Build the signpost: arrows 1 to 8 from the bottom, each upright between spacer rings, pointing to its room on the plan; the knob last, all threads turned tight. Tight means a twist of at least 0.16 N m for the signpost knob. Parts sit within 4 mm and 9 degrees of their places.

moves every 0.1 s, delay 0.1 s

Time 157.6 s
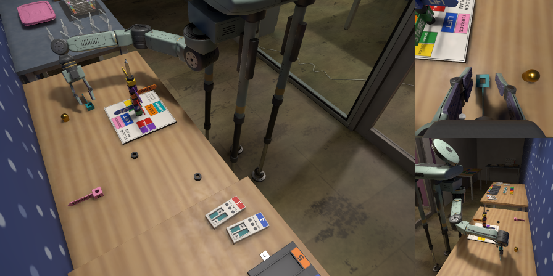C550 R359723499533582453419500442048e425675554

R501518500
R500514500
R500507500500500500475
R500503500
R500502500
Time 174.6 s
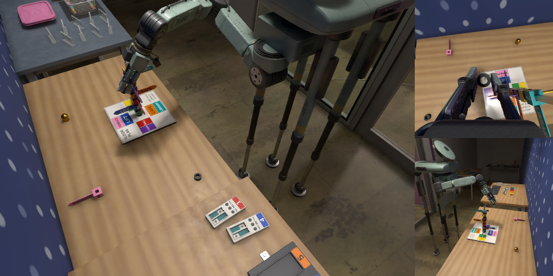C550 R425660456446582480466500594028e510631539

R495467545500515500500e514493507
R495475545500515500500e510502507
R495482544501515500500e510503507
R496489538501513500500e511499506
R497494530501510500500e510495504
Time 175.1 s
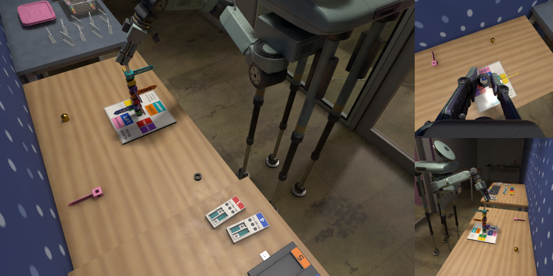C550 R423648476443582493489500599028e515631542

R497499520500507500500
R497501513500505500500
R498501507
R499501503
hold
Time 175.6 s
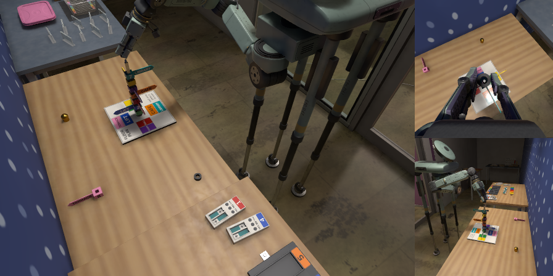C550 R422647484443582499498500600028e518630543

R500501501
R500501500
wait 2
R500500500
hold
R500504500
R500508500
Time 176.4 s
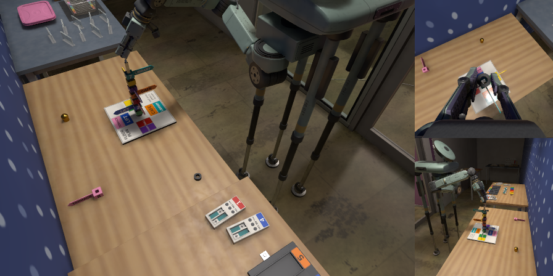C550 R422648484443582499498500600028e518630544

R500511500
R500512500
R500513500
R500512500
R500512500e502502502
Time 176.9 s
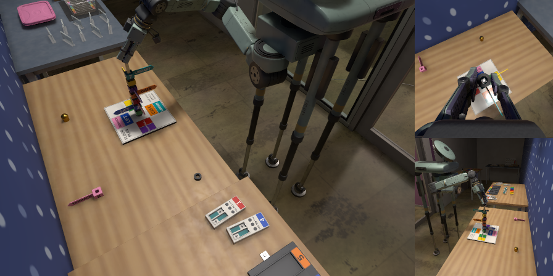C550 R422654484443582499498500600028e518633545

R500512500
R500515500
R499519500
R500521500
R500520500
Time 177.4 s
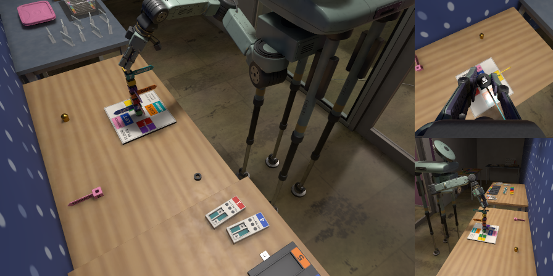C550 R422662484443582499498500600028e519636546

R500514500
R500509500500501500517
R500503500
R500501500500500500500
hold
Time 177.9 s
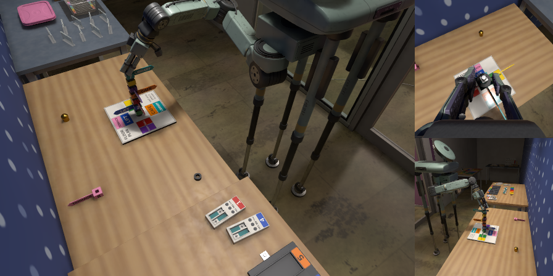C550 R422667484443582499499500600039e519639547

hold
hold
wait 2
R505497500
R510494500e508494502
R518490501e513493504
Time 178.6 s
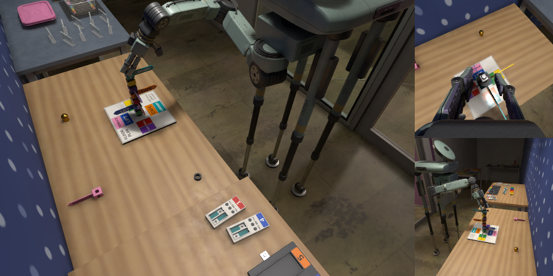C550 R423666484443582499498500600045e519639547

R523488500500500500503e516492505
R522489498
R517494494500499499500
R511503486500497499500
R507510475500494500500
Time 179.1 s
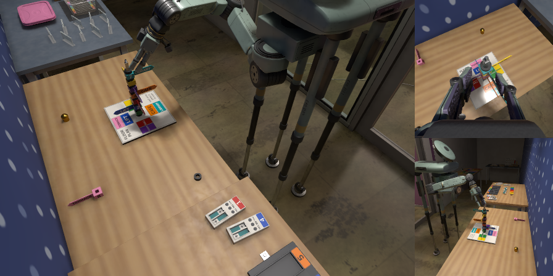C550 R433662483443582499497500600048e525636549

R505518464500492500500e484504494
R503523456500491500500e477503489
R500527451500490500500e472504486
R497529448500489500500e467507483
R492529450500490500500e465508480
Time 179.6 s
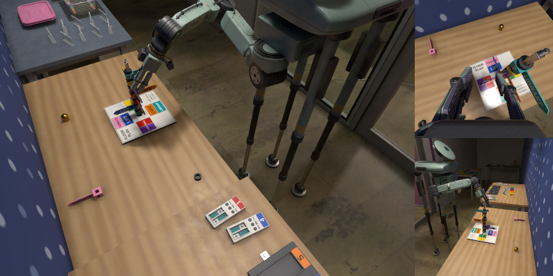C550 R434674460444582489480500598048e513639544

R489529451500491500500e463510477
R483529452499492500500e463510473
R479528454499492500500
R475528454500493500500
R473527454500495500500
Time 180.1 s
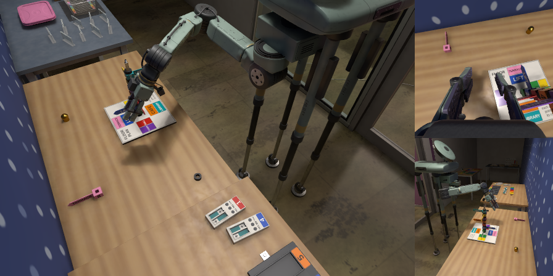C550 R426687438446582482468500595048e497643533

R472527454500496501500e467513462
R472527454499496501500e470512460
R474526455499496501500
R476527453499496500500
R478527453500496500500
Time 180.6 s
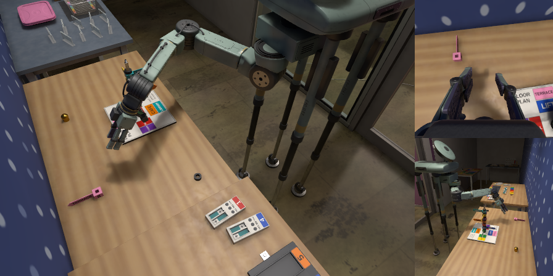C550 R412701414447582478461500592048e481650514

R480528452500496501500e481517457
R482528452500496501500e484515456
R484527454500496501500e487515456
R486525459499496500500
R489521466499497500500
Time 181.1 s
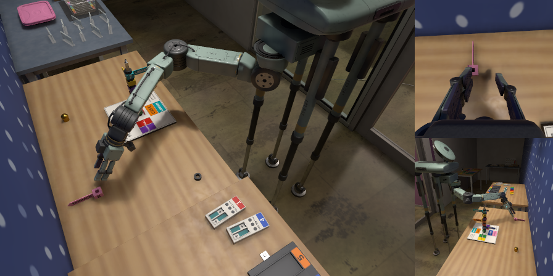C550 R403716390449582474454499589048e471658491

R492515477499498501500
R495510486
R497506493500499501500
R498503497
hold
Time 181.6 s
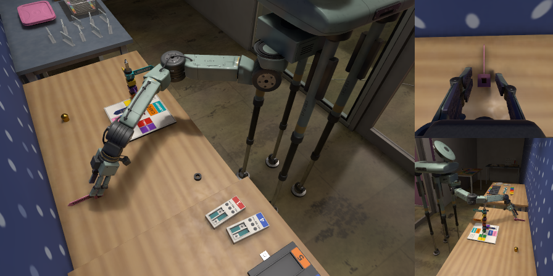C550 R400722381450582472451499587048e468664480

R499501500
hold
hold
hold
R500504501
R500509502
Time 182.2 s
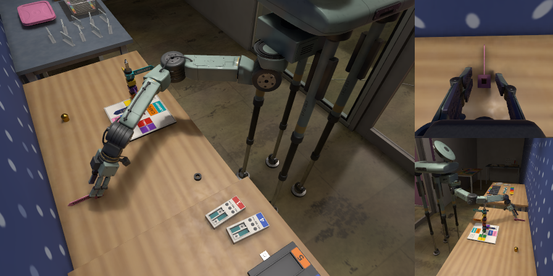C550 R399723381450582472451499587048e468665479

R500516502
R500518501e500505499
R500514500e501504501
R500508500500499500475
hold
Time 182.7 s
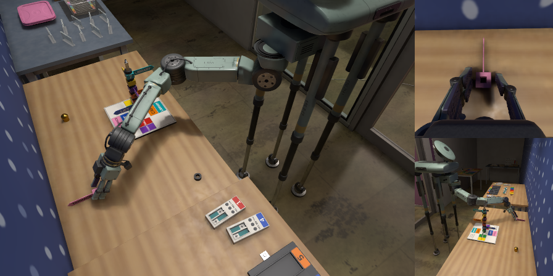C550 R399729381450582472451500587048e469667479

R500501500
hold
hold
hold
R500496500
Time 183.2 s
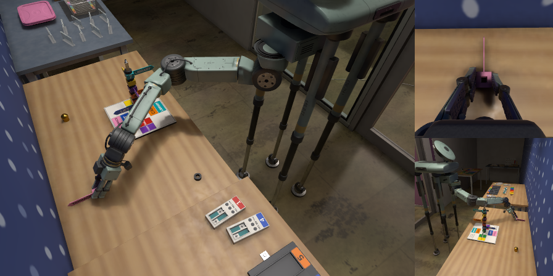C550 R399730381450582472451500587031e469668480

R500490501
R501484505
R502480510
R505476520500501500500e502484521
R506472530
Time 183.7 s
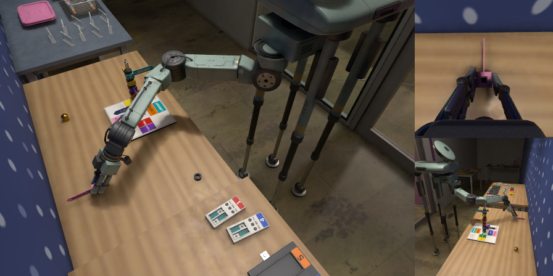C550 R400723384450582472451500587031e469665482

R508467538
R508465541500501499500
R508463542e513480539
R507462542e515477537
R507461540e517479536
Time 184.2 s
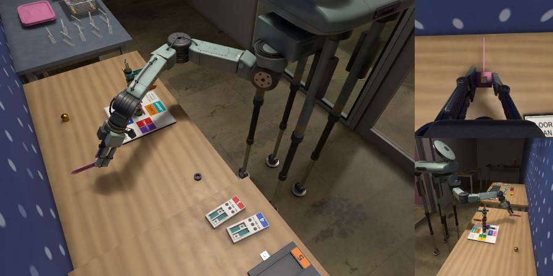C550 R404706403449582472452500588031e473656500

R507459539e518480533
R506457537e518480529
R505457536500499500500e519480527
R504455536500498500500
R504454535
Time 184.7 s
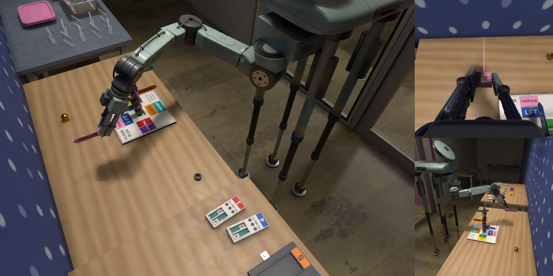C550 R408685422450582472451500587031e483646516

R504455533500498499500
R504456533500498500500e518483517
R505457537500498500500
R506459540500498500500
R508463543
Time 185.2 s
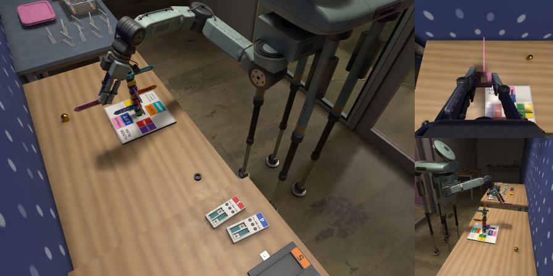C550 R411662440451582470448500586031e493638526

R509468545500499500500e523494521
R511474549e526497523
R512480552e527500523
R513486552e527505523
R513490551e527507522
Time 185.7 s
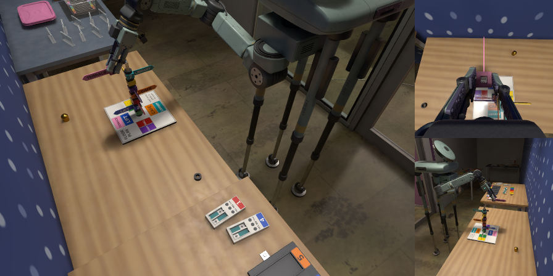C550 R417649464451582469447500585031e505637538

R512495545e523508518
R509499536e519508514
R506501525e513505509
R504502517
R502502509
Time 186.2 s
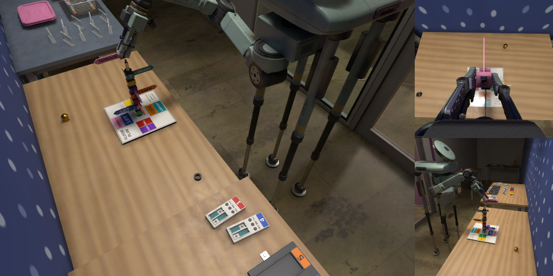C550 R422647483451582469447500585031e517640546

R500501504501501500500
hold
R500500500
hold
hold
hold
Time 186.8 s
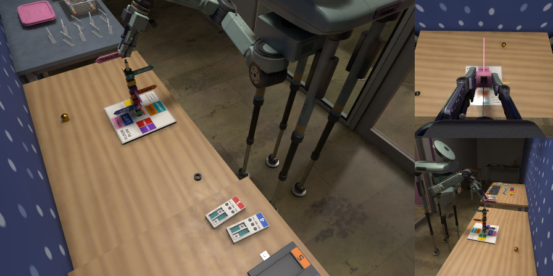C550 R422647485451582471448499585031e518641547

R500504500
R500508500499501500500
R500512500
R501513500
R501514500
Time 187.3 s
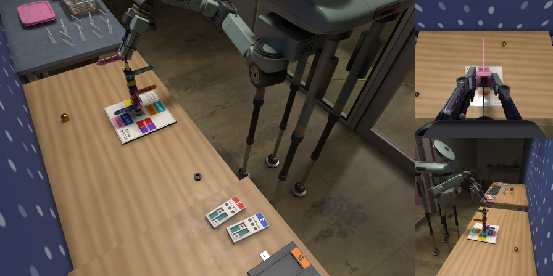C550 R422652485451582470449500586031e519644548

R500513500
R500513500e502505502
R500513500e504505503
R500517500e503508503
R500520500e503509503
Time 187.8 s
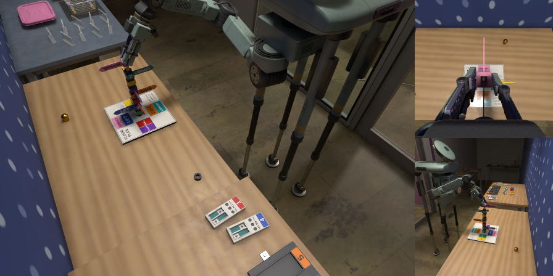C550 R422659485451582470449500586031e520648550

R500516500e503509503
R500510500500500500517
R500504500
hold
hold
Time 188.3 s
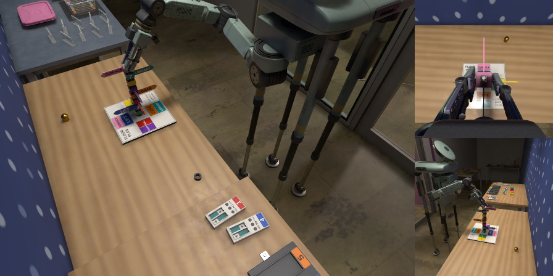C550 R422664485451582470449500586038e520650550

hold
hold
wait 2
R504497502
R509494505
R515489510
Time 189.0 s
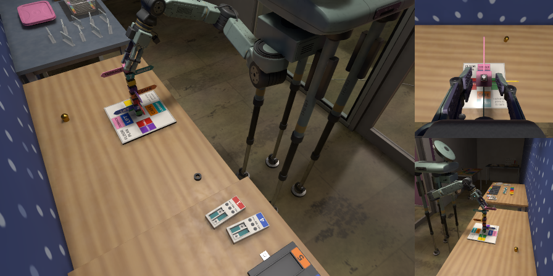C550 R423663485451582470449500586048e521650551

R519487513500500500497
R519489510500499500500
R517495504500498500500e514497505
R515502495500495500500e508501503
R516509487500492499500
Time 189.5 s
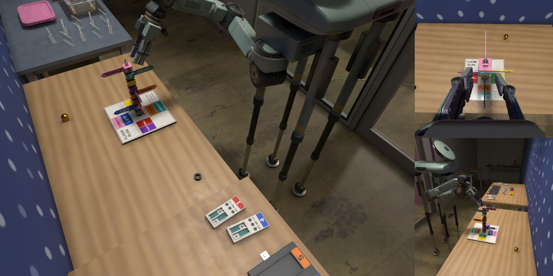C550 R432659489451582469447500585045e528650553

R519516479500488499500
R522520473500486500500
R527525466500482500500e499520501
R529528462500480500500
R530530460500479500500
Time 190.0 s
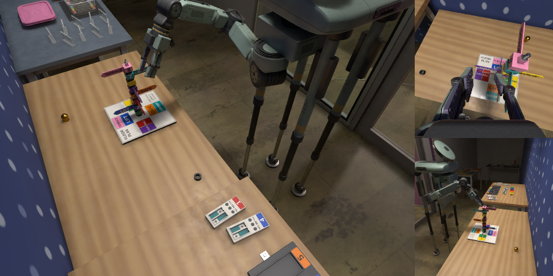C550 R443668476460582459428500569045e529657554

R529530461500480500500e491524496
R529531459500479499500e489520495
R528530460500480499500e486519493
R528530459500479499500e484520492
R528531459500479500500e482520489
